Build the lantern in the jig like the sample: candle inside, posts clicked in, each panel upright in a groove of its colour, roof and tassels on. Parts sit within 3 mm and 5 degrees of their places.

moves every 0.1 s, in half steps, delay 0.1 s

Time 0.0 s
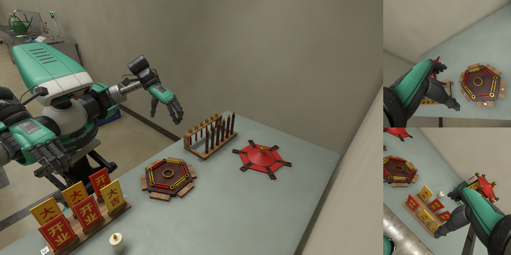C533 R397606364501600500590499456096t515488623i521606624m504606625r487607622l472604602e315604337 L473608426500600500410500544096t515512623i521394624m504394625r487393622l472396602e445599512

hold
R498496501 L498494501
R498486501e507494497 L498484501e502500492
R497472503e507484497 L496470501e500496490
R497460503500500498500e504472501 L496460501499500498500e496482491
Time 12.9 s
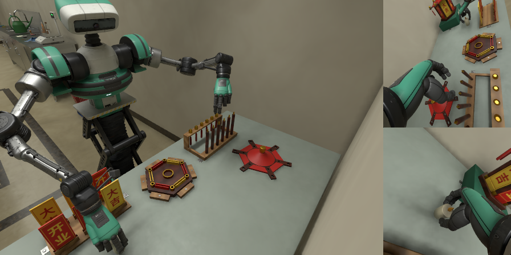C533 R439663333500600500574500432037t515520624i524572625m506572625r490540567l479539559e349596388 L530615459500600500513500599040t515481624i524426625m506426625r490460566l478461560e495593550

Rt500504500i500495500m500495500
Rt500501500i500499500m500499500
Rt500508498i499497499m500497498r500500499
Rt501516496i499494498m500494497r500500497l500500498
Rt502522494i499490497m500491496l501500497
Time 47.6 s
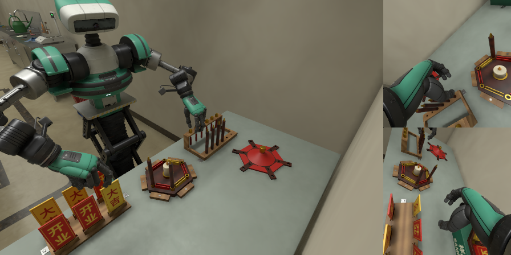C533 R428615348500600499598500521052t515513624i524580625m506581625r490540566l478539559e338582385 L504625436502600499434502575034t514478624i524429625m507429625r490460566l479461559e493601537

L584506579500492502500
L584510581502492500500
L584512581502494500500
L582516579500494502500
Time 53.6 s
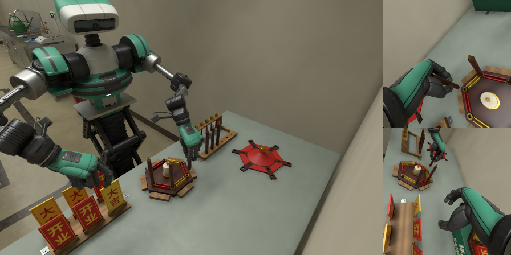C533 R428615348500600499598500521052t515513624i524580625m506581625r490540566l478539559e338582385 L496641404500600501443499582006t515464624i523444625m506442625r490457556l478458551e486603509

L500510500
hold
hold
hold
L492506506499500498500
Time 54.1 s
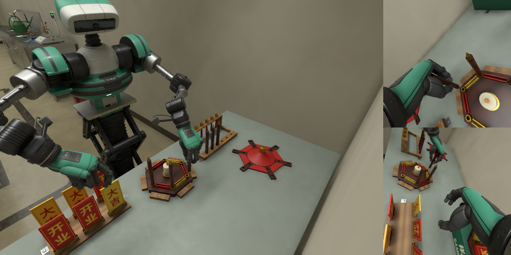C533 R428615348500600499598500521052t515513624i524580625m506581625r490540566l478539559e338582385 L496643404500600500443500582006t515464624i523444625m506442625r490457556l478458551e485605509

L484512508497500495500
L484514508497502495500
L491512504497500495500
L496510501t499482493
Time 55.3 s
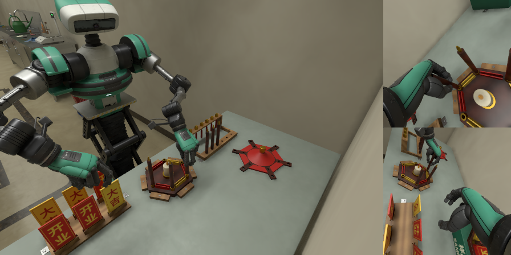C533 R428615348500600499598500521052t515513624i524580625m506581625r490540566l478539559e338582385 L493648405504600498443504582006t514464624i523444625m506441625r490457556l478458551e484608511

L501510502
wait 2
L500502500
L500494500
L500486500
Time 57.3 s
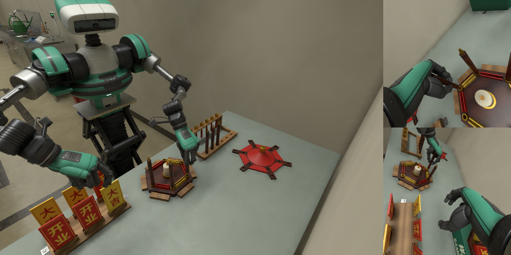C533 R428615348500600499598500521052t515513624i524580625m506581625r490540566l478539559e338582385 L494646405502600498444503583006t514464624i523444625m506441625r490457556l478458551e484607511

L502506500e504494501
L500504500
L500502500
L498506501
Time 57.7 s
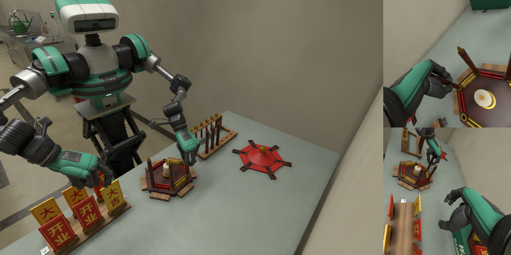C533 R428615348500600499598500521052t515513624i524580625m506581625r490540566l478539559e338582385 L494647405503600498444503583006t514464624i523444625m506441625r490457556l478458551e485607511

L500508502
L500512500502500500500
Lt503482494
hold
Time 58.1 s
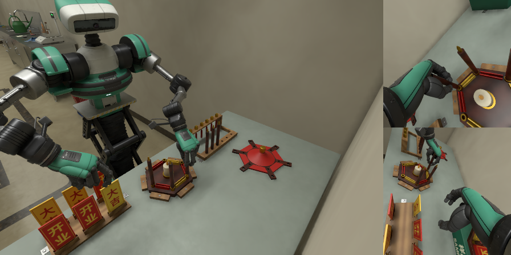C533 R428615348500600499598500521052t515513624i524580625m506581625r490540566l478539559e338582385 L493648405503600498444503583006t514464624i523444625m506441625r490457556l478458551e484607511

hold
L500504502
L500496502
L501486502
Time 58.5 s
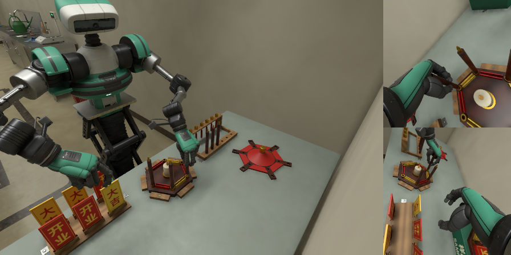C533 R428615348500600499598500521052t515513624i524580625m506581625r490540566l478539559e338582385 L493648405503600498444503583006t514464624i523444625m506441625r490457556l478458551e484607511

L502478500
L509480498
L515488497
L517492496
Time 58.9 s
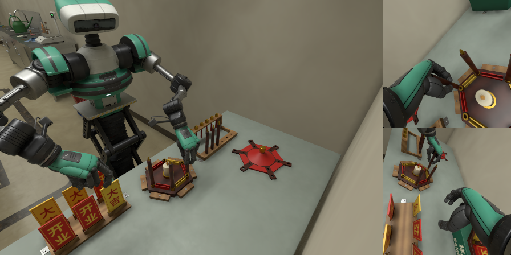C533 R428615348500600499598500521052t515513624i524580625m506581625r490540566l478539559e338582385 L494645405502600499444502583006t515464624i523444625m506441625r490457556l478458551e485606511

L515494495
L511496498
hold
hold
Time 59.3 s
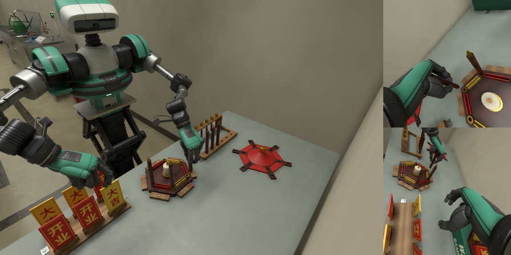C533 R428615348500600499598500521052t515513624i524580625m506581625r490540566l478539559e338582385 L497643404502600499444502583006t515464624i523444625m506441625r490457556l478458551e485605510

hold
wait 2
L498502500
hold
hold
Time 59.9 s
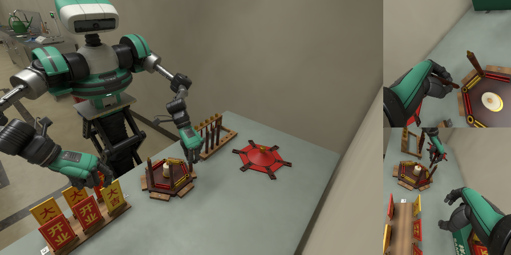C533 R428615348500600499598500521052t515513624i524580625m506581625r490540566l478539559e338582385 L497644404502600499444502583006t515464624i523444625m506441625r490457556l478458551e485605510

hold
L489504504
L478510505
L480514506502498500500
L489512504
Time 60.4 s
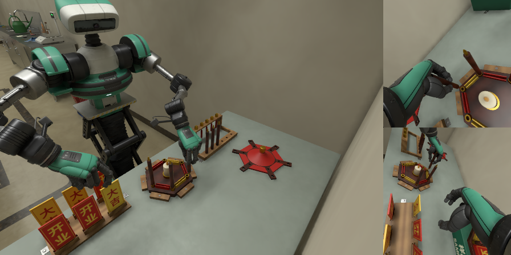C533 R428615348500600499598500521052t515513624i524580625m506581625r490540566l478539559e338582385 L495645404502600499444502583006t515464624i523444625m506441625r490457556l478458551e485606510

L496510501
L498508500
L500506500
L500506500
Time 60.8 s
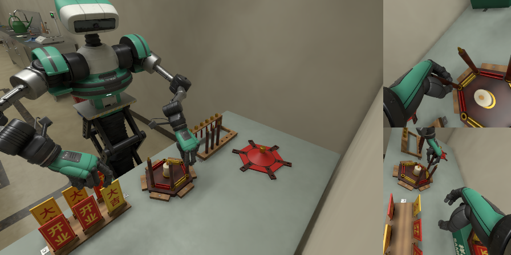C533 R428615348500600499598500521052t515513624i524580625m506581625r490540566l478539559e338582385 L494647405502600500443502582006t515464624i523444625m506441625r490457556l478458551e484607510

L500506500
L500508502
L500512502
L500514502
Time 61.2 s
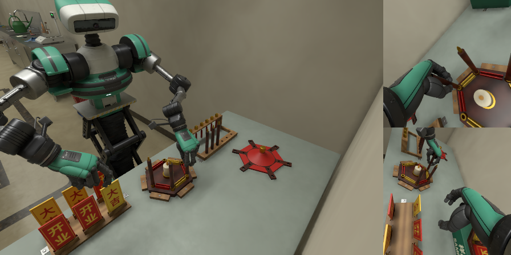C533 R428615348500600499598500521052t515513624i524580625m506581625r490540566l478539559e338582385 L493648405502600499443502582006t515464624i523444625m506441625r490457556l478458551e484607510

hold
L502514500
L502514500
hold
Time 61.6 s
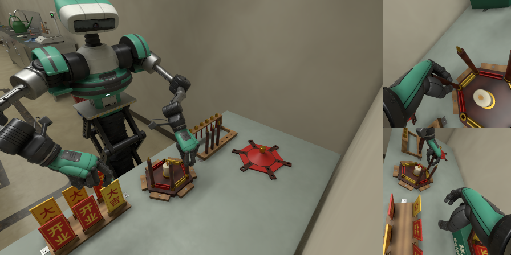C533 R428615348500600499598500521052t515513624i524580625m506581625r490540566l478539559e338582385 L493648404503600499443502582006t515464624i523444625m506442625r490457556l478458551e484607510

Lt503481493
L501506502
L501498502
L502488500
L502480500
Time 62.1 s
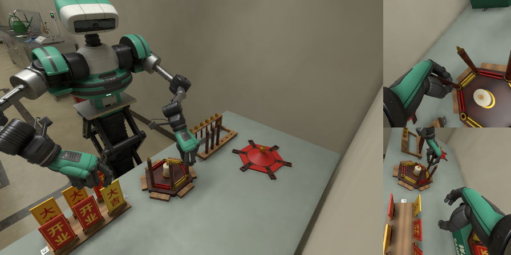C533 R428615348500600499598500521052t515513624i524580625m506581625r490540566l478539559e338582385 L493647405502600500443502582006t515464624i523444625m506441625r490457556l478458551e484607510

L506478499
L513484497
L511492496
hold
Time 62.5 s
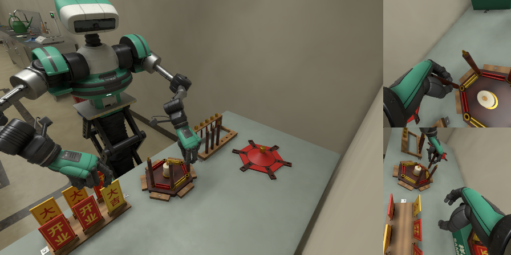C533 R428615348500600499598500521052t515513624i524580625m506581625r490540566l478539559e338582385 L495644404502600500443501582006t515464624i523444625m506441625r490457556l478458551e485606510

hold
hold
L493504503500500498500
L486510505499500496500
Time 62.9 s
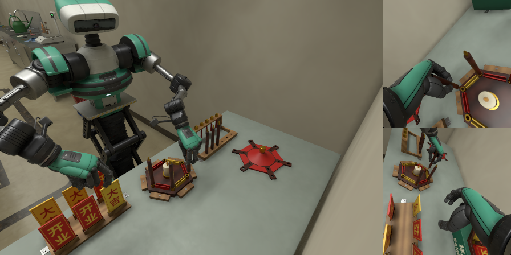C533 R428615348500600499598500521052t515513624i524580625m506581625r490540566l478539559e338582385 L495644404502600500443502582006t515464624i523444625m506441625r490457556l478458551e485605510

L489514504
L493514503
L498510501
L498508500
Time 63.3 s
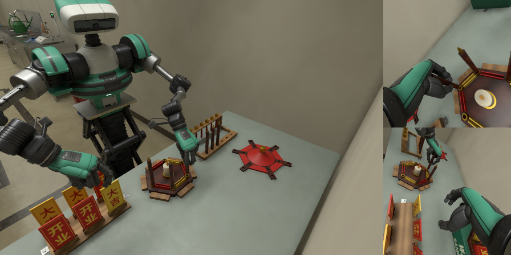C533 R428615348500600499598500521052t515513624i524580625m506581625r490540566l478539559e338582385 L493647405504600499443503582006t515464624i523444625m506441625r490457556l478458551e484607510

L500506500
hold
L500506502
L500508500
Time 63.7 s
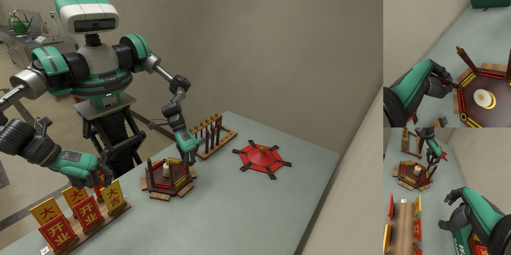C533 R428615348500600499598500521052t515513624i524580625m506581625r490540566l478539559e338582385 L493648405504600499443503582006t515464624i523444625m506441625r490457556l478458551e484607511

L502512500
L502514500
L500516502
hold
hold
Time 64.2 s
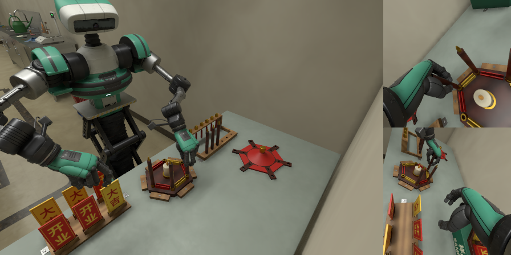C533 R428615348500600499598500521052t515513624i524580625m506581625r490540566l478539559e338582385 L493648405504600498443504582006t515464624i523444625m506442625r490457556l478458551e484608510

L501514502502500500500
hold
L502508500
L502500500
L501490502
L502482500e508488500
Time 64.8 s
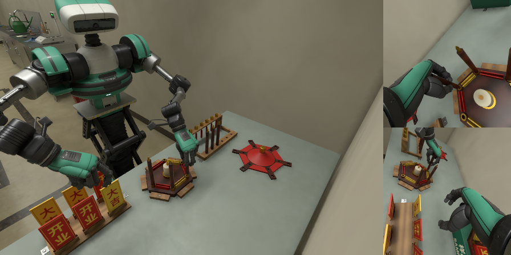C533 R428615348500600499598500521052t515513624i524580625m506581625r490540566l478539559e338582385 L493648405504600499443503582006t515464624i523444625m506441625r490457556l478458551e484608510

L509480498
L515486497t501481493
L519492496
L515494497
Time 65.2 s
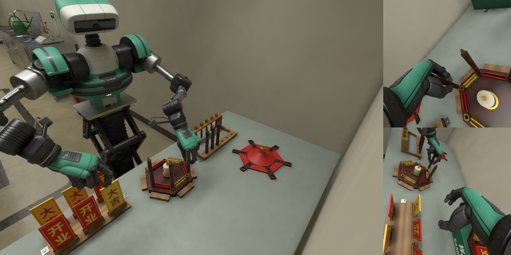C533 R428615348500600499598500521052t515513624i524580625m506581625r490540566l478539559e338582385 L495645404504600499443503582006t515464624i523444625m506441625r490457556l478458551e485605510

L509498498
hold
hold
hold
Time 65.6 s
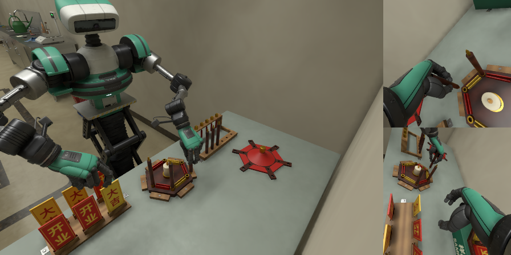C533 R428615348500600499598500521052t515513624i524580625m506581625r490540566l478539559e338582385 L497644404504600499443503582006t514464624i523444625m506441625r490457556l478458551e485605510

L489504504
L480510506500500502500
L482514506
L489514504500500502500
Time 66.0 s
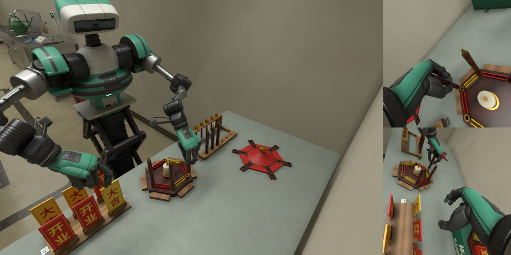C533 R428615348500600499598500521052t515513624i524580625m506581625r490540566l478539559e338582385 L495645404503600499443503582006t514464624i523444625m506441625r490457556l478458551e485606510

L496512501
L498508500
L500506500
hold
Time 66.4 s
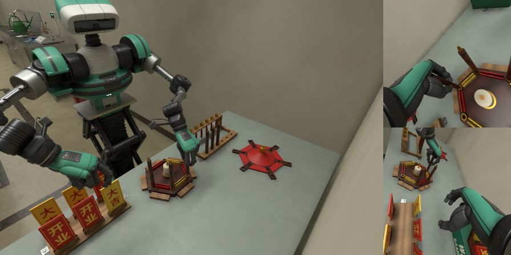C533 R428615348500600499598500521052t515513624i524580625m506581625r490540566l478539559e338582385 L494647405503600499443503582006t514464624i523444625m506441625r490457556l478458551e484607511

L500508502
L500510500
L500514500
L500516500
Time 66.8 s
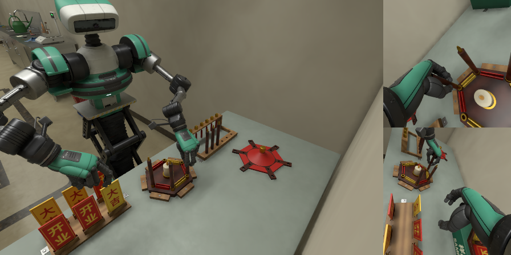C533 R428615348500600499598500521052t515513624i524580625m506581625r490540566l478539559e338582385 L494648404503600498443503582006t514464624i523444625m506441625r490457556l478458551e484607511

L501516502
L501516502
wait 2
L501510502
L501502502t503481493m500509497
L502492500
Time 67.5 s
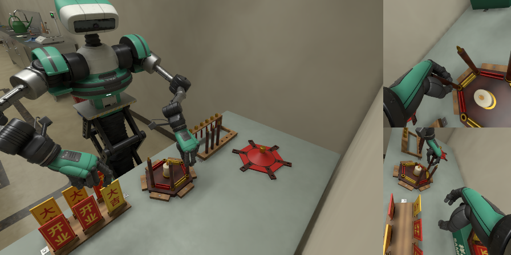C533 R428615348500600499598500521052t515513624i524580625m506581625r490540566l478539559e338582385 L494648405503600498443503582006t514464624i523444625m506441625r490457556l478458551e484607511

L502482500
L506478499
L513484499500502500500
L513492499
